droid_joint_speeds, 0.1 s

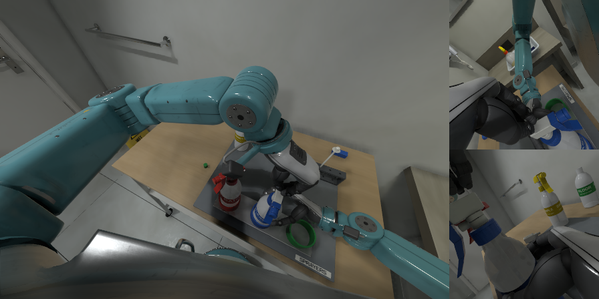R joints 10 60 -49 118 136 -23 -22, 292 -88 930, -36 88 -31, 92 38 0, 60, tips 15 9 125, 21 84 125, 3 84 125. L joints 83 13 -73 119 80 -72 9, 290 -85 1081, 0 0 -100, 8 100 0, 0, tips 13 -43 123, 22 -51 125, 4 -53 125. Torso joints 347. Base. Camera 129 15 1397, 61 12 -78, 20 -98 0

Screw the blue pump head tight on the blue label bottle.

[-0.01, 0.00, 0.01, 0.00, 0.00, 0.00, -0.01, 0.53, 0.000, 0.000, 0.000, 0.000, 0.000, 0.000, 0.000, 0.000, 0.000, -0.02, -0.07, -0.03, -0.13, 0.23, -0.02, -0.68, 0.74, 0.000, 0.064, 0.000, 0.011, -0.064, 0.000, 0.000, -0.014, -0.001, 0.000, 0.000, 0.000, 0.00]
